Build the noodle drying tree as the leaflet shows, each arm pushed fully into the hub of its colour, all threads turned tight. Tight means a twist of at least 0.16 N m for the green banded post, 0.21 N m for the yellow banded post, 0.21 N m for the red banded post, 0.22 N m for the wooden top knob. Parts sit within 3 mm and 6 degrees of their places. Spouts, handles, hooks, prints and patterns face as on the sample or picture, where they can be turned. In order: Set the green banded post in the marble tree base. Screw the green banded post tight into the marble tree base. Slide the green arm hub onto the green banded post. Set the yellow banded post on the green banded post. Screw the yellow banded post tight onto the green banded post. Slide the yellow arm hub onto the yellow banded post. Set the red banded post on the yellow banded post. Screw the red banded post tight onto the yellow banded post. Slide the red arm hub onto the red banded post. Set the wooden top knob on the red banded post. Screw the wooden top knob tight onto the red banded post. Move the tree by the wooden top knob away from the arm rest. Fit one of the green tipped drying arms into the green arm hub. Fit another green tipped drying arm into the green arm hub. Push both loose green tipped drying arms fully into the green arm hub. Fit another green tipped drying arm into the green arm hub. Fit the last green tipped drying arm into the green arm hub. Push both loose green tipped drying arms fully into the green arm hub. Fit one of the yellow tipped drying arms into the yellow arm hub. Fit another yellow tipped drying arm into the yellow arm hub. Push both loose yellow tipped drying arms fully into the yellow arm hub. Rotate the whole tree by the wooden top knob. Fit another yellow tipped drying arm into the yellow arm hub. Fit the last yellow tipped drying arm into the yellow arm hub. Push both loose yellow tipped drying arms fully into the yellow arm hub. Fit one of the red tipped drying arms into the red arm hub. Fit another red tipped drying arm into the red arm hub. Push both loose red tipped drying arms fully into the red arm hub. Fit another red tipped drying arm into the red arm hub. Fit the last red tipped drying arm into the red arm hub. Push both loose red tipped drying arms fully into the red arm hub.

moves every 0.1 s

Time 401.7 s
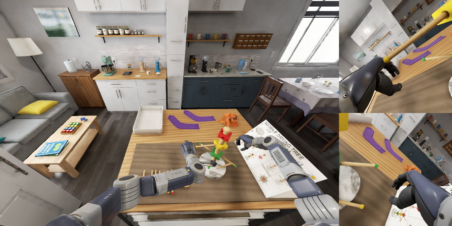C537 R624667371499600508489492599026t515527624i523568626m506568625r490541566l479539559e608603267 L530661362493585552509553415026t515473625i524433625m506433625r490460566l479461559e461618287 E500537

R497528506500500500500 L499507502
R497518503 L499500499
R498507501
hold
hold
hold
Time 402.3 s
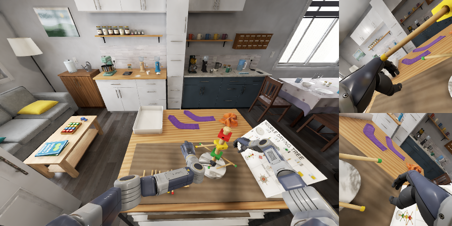C537 R624674373499600508489492599026t515527624i523568626m506568625r490541566l479539559e604605273 L530661363494585552510553415026t515473625i524433625m506433625r490460566l479461559e462617287 E500537

hold
R497497498
hold
R498498498
hold
hold
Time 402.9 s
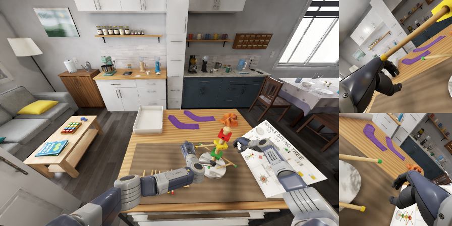C537 R623674373499600508489492599026t515527624i523568626m506568625r490541566l479539559e604605272 L530661363494585552510553415026t515473625i524433625m506433625r490460566l479461559e462617287 E500537

R493503493499498500500t500501500i500499500m500498500 L499490499501506500500
R487508486499496500500t500503500i500496500m500496500 L498480499500512500500
R481513479498494500500t501505499i500498499m500498499r500500499 L496476499500514499500e472501504
R476516474497493499500t500503500i500496500m500497500r500499500 L497478499500512499500e476499504
R475518472496492499500t500502500i500498500m500499500 L498487498500507500500
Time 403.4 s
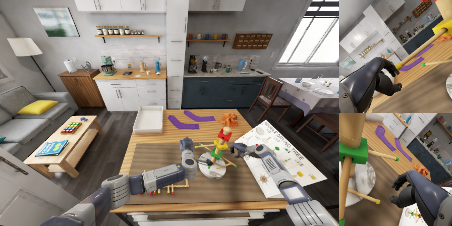C537 R616680365499600505481495598019t515531624i523564625m506565625r490540566l479539559e604610265 L530653363504585553494553415026t515473625i524433625m506433625r490460566l479461559e451618288 E500537

R476518474496492499500t500505499i500497500m500497500r500500498l500500498 L499495498500503500500
R481515479497494500500t500499500i500499500m499500500r499500500l500500501 L500499499
R487510485498496500500t500504499i500498499m500498499r500500499l501500500e500504493
R493504492t500500501i500499500m500498500r500500501l500500501
R497500497t500502500i500499500m500499500
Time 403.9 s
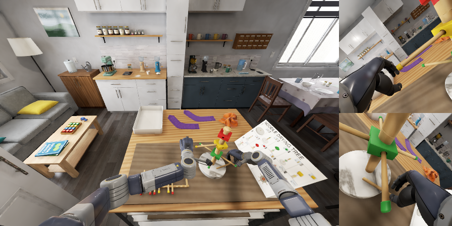C537 R608687355500600500471500596013t515534624i523561625m506562624r490540565l479539559e603614258 L530651363505585552492553415026t515473625i524433625m506433625r490460566l479461559e449618288 E500537

Rt501506498i500497499m500497499r500501498l500500498
Rt500501500i501500500m500500501r500500501l501500500
Rt500498501m500500501r500500501l500500501
Ri500501501l500500501
hold
R499499499
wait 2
R499507498
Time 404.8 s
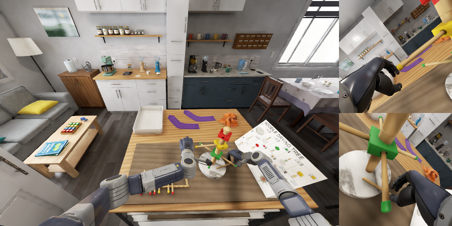C537 R608687355500600500471500596013t515533625i524561625m506561626r490540566l479539559e603614258 L530651363505585552492553415026t515473625i524433625m506433625r490460566l479461559e449618288 E500537

R499515498
R499518499
R499516499
R499508499
R499501498
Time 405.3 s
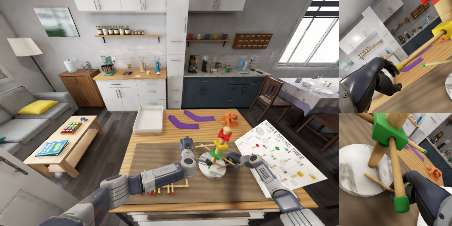C537 R608695355500600500471500596013t515533625i524561625m506561626r490540566l479539559e600615261 L530651363505585552492553415026t515473625i524433625m506433625r490460566l479461559e449618288 E500537

hold
Rt500505500i500496500m500495500
R498499499t500506500i500495500
Rt500506500i500495500m500494500
Rt500502499i500499499m500499499
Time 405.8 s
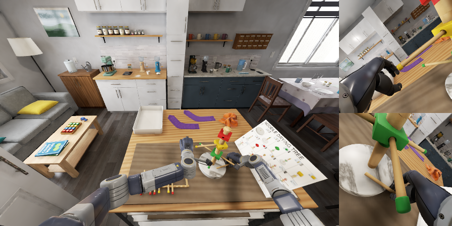C537 R608695355500600500471500596007t515536625i524558626m506558626r490540566l479539559e600616261 L530651363505585552492553415026t515473625i524433625m506433625r490460566l479461559e449618288 E500537

R499499499t500507497i499497498m500497498r500500499l500500499
Rt501512496i499496498m500496497r500500497l501500497
Rt501513495i499495498m500494497
Rt501512496r500500497
Ri499494498r500500497l501500498
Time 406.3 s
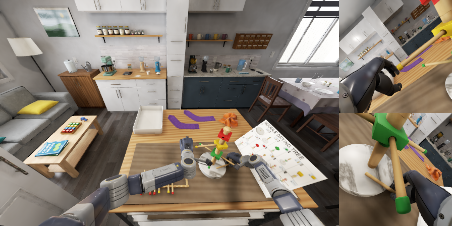C537 R608695355500600500471500596005t515537624i524558625m507557625r490540563l479539557e600616261 L530651363505585552492553415026t515473625i524433625m506433625r490460566l479461559e449618288 E500537

Rl500500498
Rr500500497l500500498
Rr500500497l500500498
hold
R499497499r500501497l500501498 L498501499500499500500
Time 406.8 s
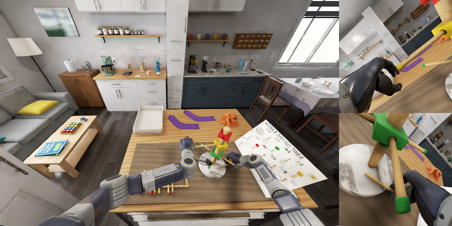C537 R608695355500600500471500596005t515537624i524557625m507557625r491540559l479539553e600616261 L530651363505585552492553415026t515473625i524433625m506433625r490460566l479461559e449618288 E500537

R499487499 L493510498500493500500
R500476498 L488519496501488500500
R506470498r499501499l500501499 L490522496501487500500
R514467499e514487496 L495518497500488500500
R526462500501501500500e517482499 L506510499500493500500
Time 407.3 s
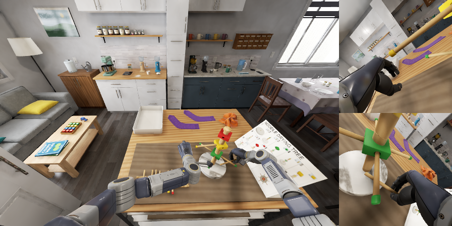C537 R613681355500600500472500596005t515537624i524557625m507557625r490541557l478541552e605612258 L527661362495585553509553416026t515473625i524433625m506433625r490460566l479461559e456619287 E500537

R534456501501502500500r500501499l500501499 L513503501
R532452503501503500500 L510499500
R524451504502504501500
R509449506503505501500e513482499
R494448509503506501500e512483498
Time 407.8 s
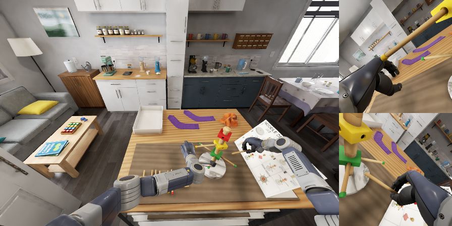C537 R624655358499600504479496598005t515537624i524557625m507557625r490542556l478542551e613602256 L530661362494585553509553416026t515473625i524433625m506433625r490460566l479461559e461618287 E500537

R485453510503507500500e509487499
R481461509503506500500e506490500 L499500499
R480475505502504501500e503494500
R482489500501502501500
R489497498
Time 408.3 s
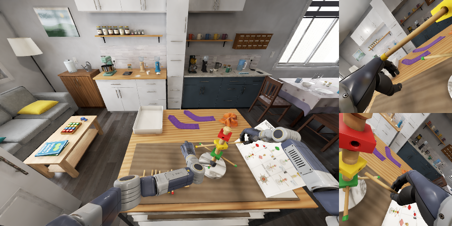C537 R616640362499600508487492599005t515537624i524557625m507557625r490542556l478542551e616598255 L530661363494585553509553416026t515473625i524433625m506433625r490460566l479461559e461618287 E500537

hold
hold
R496499499
R493500499
R492500499501500500500
R492499499t502511497r500501500
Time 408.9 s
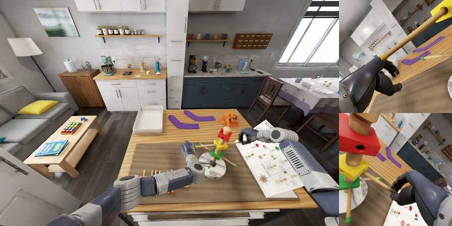C537 R614641362499600509487491599005t515537624i524557625m507557625r490542556l478542551e616599255 L530661363494585553509553416026t515473625i524433625m506433625r490460566l479461559e461618287 E500537

R493499498
R493499498
R494499498
R494499498
R495499498
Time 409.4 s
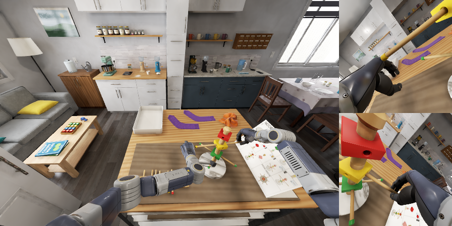C537 R611641362499600509487491599006t516537625i524557625m507557625r490543556l478542551e615600254 L530661363494585553509553416026t515473625i524433625m506433625r490460566l479461559e461618287 E500537

hold
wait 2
R498499499t502509497i499496499m499496498
Rt501503499i500499499m500499499
R499499499t500499500i500501500m500501500
R501498499t500498500i500502500m500502500
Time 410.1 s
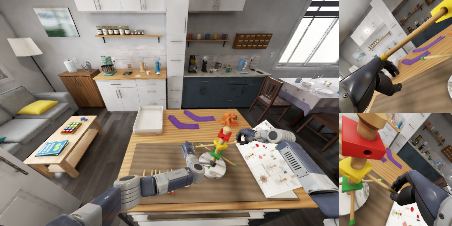C537 R611641362499600509487491599007t515536625i524558625m507558625r490543556l478542551e615600254 L530661363494585553509553416026t515473625i524433625m506433625r490460566l479461559e461618287 E500537

R506491499t500497500i500503500m500503500
R514485499t500496500i500504500m500504500
R522487500t500491500i500508500m500508500r500498503l500498504
R528493501t500493500i500506500r500498506l500499503e504489507
R528503502r500499504l501498506e502492509
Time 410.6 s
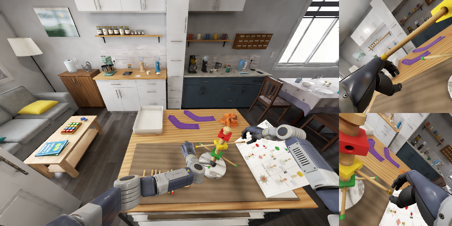C537 R620636362499600509487491599023t515528625i524566625m507566625r490541559l478540553e617596256 L530661363494585553509553416026t515473625i524433625m506433625r490460566l479461559e462618287 E500537

R524514502r500500502l501500503
R512527501r500500502l500500503
R502537501l500500502
R497541500500501499500r500500502
R496541500r500500502
